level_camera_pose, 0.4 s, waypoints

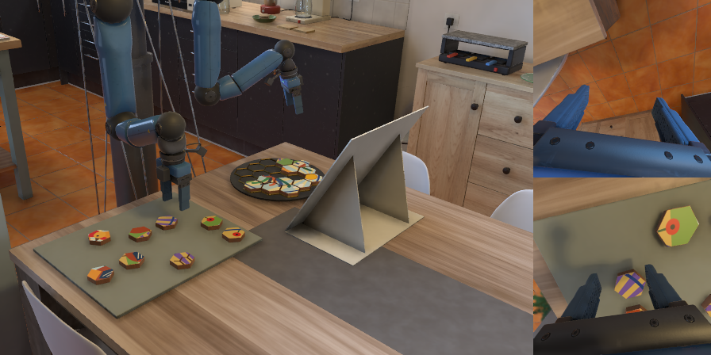R -234 759 1415, 1 100 1, 72 0 -69, 66. L 125 704 2102, 21 97 6, -29 0 96, 94. Base. Camera 1568, 1 43 90, 100 -3 0
R441690604501600501572500431066 L531676775521597506471500596094 B500500500

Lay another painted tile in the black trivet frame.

R423692581500600500542500409066
